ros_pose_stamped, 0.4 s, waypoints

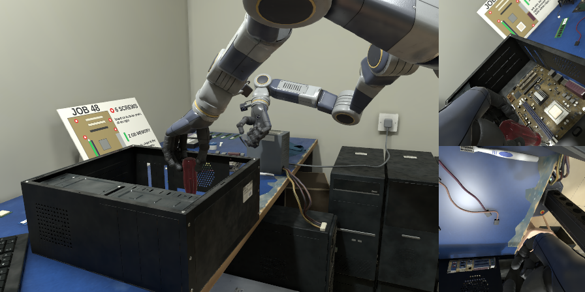R 479 -353 172, 50 84 -24, -52 6 -85, 8, tips 18 31 106, 18 63 108, 7 44 74, -10 40 66, -21 39 59. L 548 21 186, 1 2 -100, -90 43 0, 22, tips 16 -30 124, 22 -65 124, 4 -68 125, -12 -60 121, -28 -65 109. Base. Camera 341 743 411, 19 -95 -24, -98 -19 -2
right_pose: {position: {x: 0.4795, y: -0.3529, z: 0.1718}, orientation: {x: -0.684, y: 0.388, z: -0.012, w: 0.617}}
right_gripper: {position: 0.0078}
right_thumb: {thumb_x: 0.0179, thumb_y: 0.0307, thumb_z: 0.1062}
right_index: {index_x: 0.0178, index_y: 0.0634, index_z: 0.1078}
right_middle: {middle_x: 0.0065, middle_y: 0.0436, middle_z: 0.0738}
right_ring: {ring_x: -0.0097, ring_y: 0.0402, ring_z: 0.0660}
right_little: {little_x: -0.0213, little_y: 0.0390, little_z: 0.0594}
left_pose: {position: {x: 0.5482, y: 0.0208, z: 0.1857}, orientation: {x: -0.532, y: 0.847, z: 0.005, w: 0.008}}
left_gripper: {position: 0.0218}
left_thumb: {thumb_x: 0.0161, thumb_y: -0.0297, thumb_z: 0.1240}
left_index: {index_x: 0.0218, index_y: -0.0652, index_z: 0.1244}
left_middle: {middle_x: 0.0045, middle_y: -0.0677, middle_z: 0.1249}
left_ring: {ring_x: -0.0124, ring_y: -0.0599, ring_z: 0.1210}
left_little: {little_x: -0.0279, little_y: -0.0650, little_z: 0.1089}
base: {forward: 0.0000, left: 0.0000, turn_left: 0.000}

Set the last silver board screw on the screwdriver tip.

right_pose: {position: {x: 0.4797, y: -0.3531, z: 0.1716}, orientation: {x: -0.684, y: 0.388, z: -0.012, w: 0.617}}
right_gripper: {position: 0.0083}
right_thumb: {thumb_x: 0.0180, thumb_y: 0.0306, thumb_z: 0.1062}
right_index: {index_x: 0.0184, index_y: 0.0629, index_z: 0.1079}
right_middle: {middle_x: 0.0065, middle_y: 0.0437, middle_z: 0.0736}
right_ring: {ring_x: -0.0097, ring_y: 0.0402, ring_z: 0.0662}
right_little: {little_x: -0.0209, little_y: 0.0392, little_z: 0.0590}
left_pose: {position: {x: 0.5504, y: 0.0218, z: 0.1853}, orientation: {x: -0.294, y: 0.956, z: -0.001, w: 0.007}}
left_gripper: {position: 0.0067}
left_thumb: {thumb_x: 0.0201, thumb_y: -0.0667, thumb_z: 0.1069}
left_index: {index_x: 0.0201, index_y: -0.0454, index_z: 0.1173}
left_middle: {middle_x: 0.0052, middle_y: -0.0490, middle_z: 0.1163}
left_ring: {ring_x: -0.0124, ring_y: -0.0605, ring_z: 0.1210}
left_little: {little_x: -0.0278, little_y: -0.0656, little_z: 0.1089}
